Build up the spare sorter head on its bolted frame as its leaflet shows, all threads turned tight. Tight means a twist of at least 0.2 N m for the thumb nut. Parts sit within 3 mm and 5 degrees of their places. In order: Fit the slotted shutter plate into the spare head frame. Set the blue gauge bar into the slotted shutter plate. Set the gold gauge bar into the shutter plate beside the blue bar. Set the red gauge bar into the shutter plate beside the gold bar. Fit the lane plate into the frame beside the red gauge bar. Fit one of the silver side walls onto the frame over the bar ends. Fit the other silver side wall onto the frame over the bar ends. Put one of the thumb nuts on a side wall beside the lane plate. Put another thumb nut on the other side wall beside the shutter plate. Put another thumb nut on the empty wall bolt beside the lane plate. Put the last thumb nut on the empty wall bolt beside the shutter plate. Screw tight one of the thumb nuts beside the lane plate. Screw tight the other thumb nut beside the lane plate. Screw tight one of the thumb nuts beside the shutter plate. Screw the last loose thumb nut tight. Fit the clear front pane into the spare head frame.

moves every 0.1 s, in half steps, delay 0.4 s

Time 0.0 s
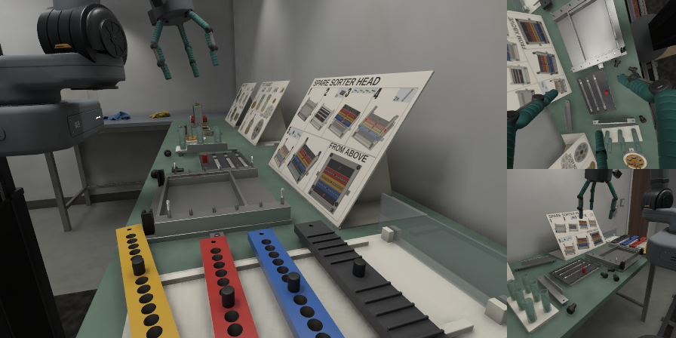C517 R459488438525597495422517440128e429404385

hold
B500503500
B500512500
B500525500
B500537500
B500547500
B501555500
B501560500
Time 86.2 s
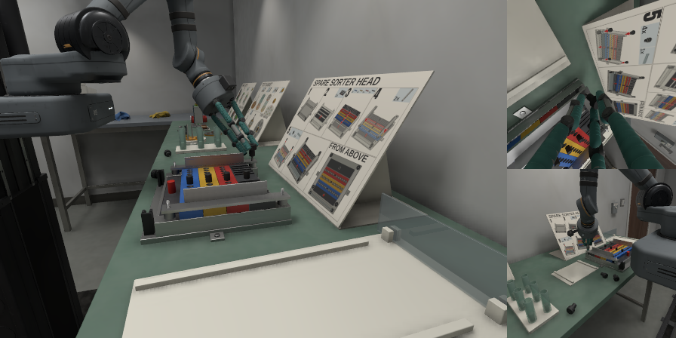C517 R494535426554577467578469554028e447420439

R500506500
hold
hold
R500500500500500500500
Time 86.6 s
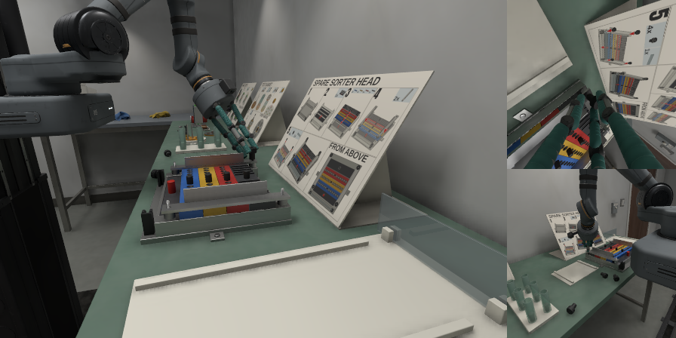C517 R494537426554577467578469554028e448422440

hold
hold
hold
R500500500500500500510
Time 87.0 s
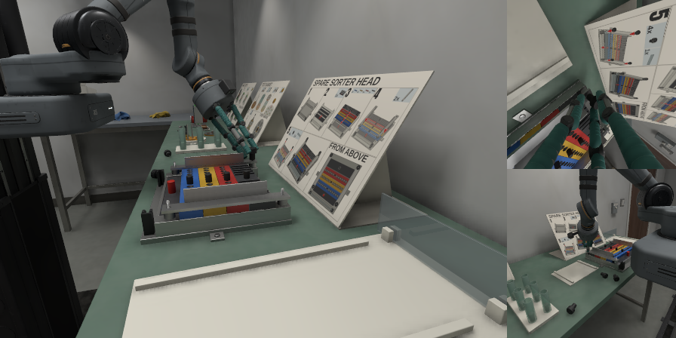C517 R494537426555577467578468554028e448423441

R500500500500500500509
hold
hold
hold
hold
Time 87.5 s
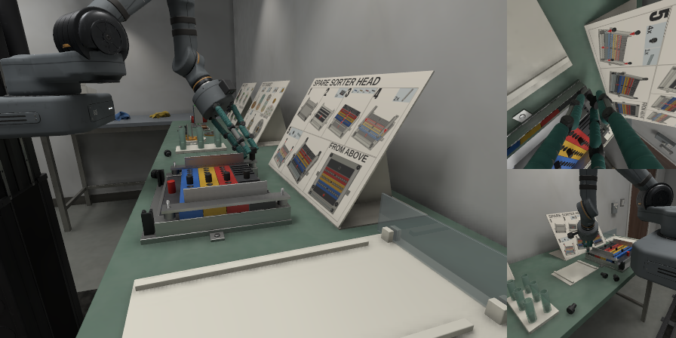C517 R494537426555577467578468554029e448422441

R487478509501496504519e480476479
R470460521504486507500e456454454
R452468538512462517500e446450419
R440486551518440527500e447456388
R434496558519426533500e462462394
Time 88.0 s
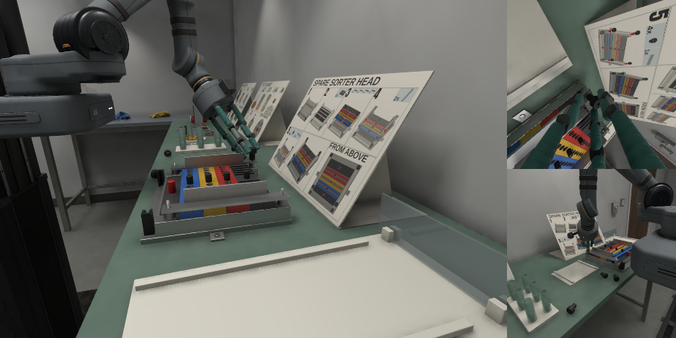C517 R493537426554577467578469555037e448422441

R434502560516420535500e482470415
R431504561510420535500
R433502556506424534500
R451502541502444525500
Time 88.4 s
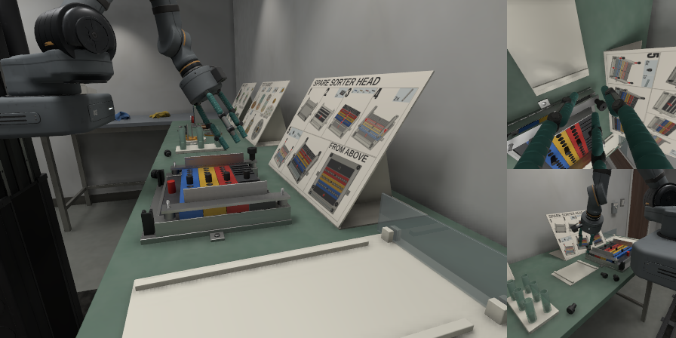C517 R483531436549587493560473575056e437413425

R471502528501464515500
R479502520500476510500
R480500514498478508500
R480500514498478508500
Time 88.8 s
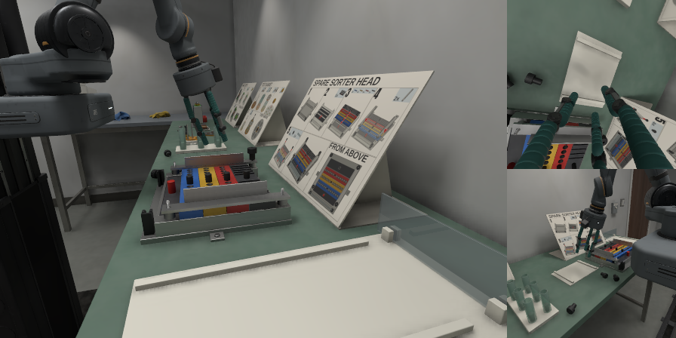C517 R469531448523595519517476596056e436408414

R481502512498480508500e505502505
R483502512498480508500e505504503
R470500523495464511500e508506518
R449500539489440518500e512512536
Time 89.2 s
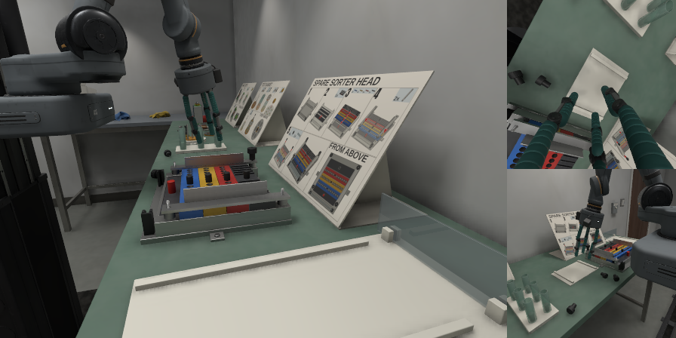C517 R465531451513597522502478597056e439406418

R438502551483424519500e510516560
R434502550478418515500e504518583
R432500549476418513500
R432500549473418508500
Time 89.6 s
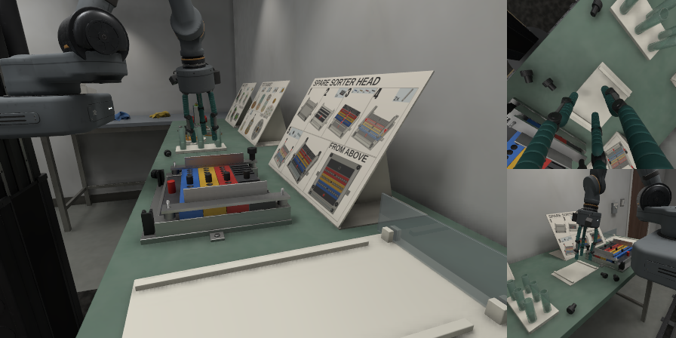C517 R458531456499598521478480595056e440407420

R434500552470420503500
R433500554470420497500
R433500554469422490500
R433500554467424484500
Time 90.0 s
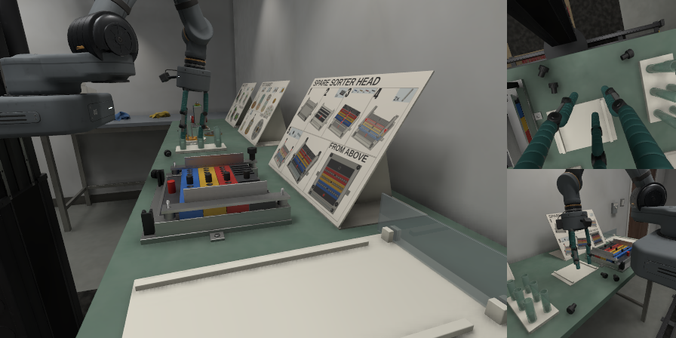C517 R444531467481598497428488569056e441410437

R432502558469426476500
R429506561470426470500
R427510564474428463500
R428516569478432455500
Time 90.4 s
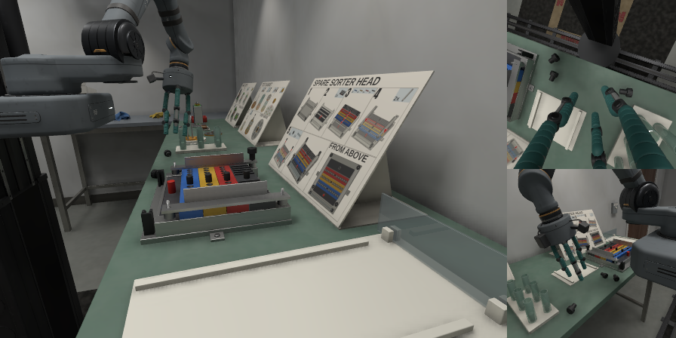C517 R431531477493595469403500523056e429416463

R435518562486442455500
R447514549493456463500
R468510531496472476500
R488504514498488491500
